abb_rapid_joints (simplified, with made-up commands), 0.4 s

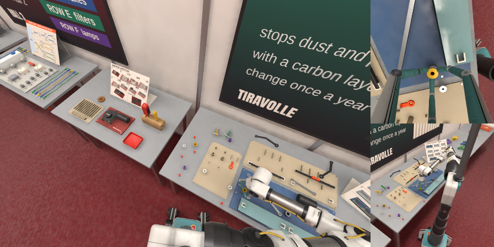R joints 41 81 -81 135 55 -69 -55, 328 -348 49, 0 0 -100, -42 91 0, 26, tips 0 -19 199, 17 10 199, -18 9 199. Torso joints 477. Base. Camera 45 -2 1180, 55 8 -83, 13 -99 -1
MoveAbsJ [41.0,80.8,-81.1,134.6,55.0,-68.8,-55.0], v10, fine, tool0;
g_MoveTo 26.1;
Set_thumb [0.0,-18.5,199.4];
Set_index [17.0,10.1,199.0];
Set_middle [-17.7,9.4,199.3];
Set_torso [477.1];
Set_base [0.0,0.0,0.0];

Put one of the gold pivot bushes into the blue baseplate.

MoveAbsJ [40.0,80.0,-81.7,133.4,53.5,-67.7,-54.8], v30, fine, tool0;
g_MoveTo 11.6;
Set_thumb [0.0,-7.9,196.4];
Set_index [2.9,2.3,194.0];
Set_middle [-2.9,1.5,194.0];
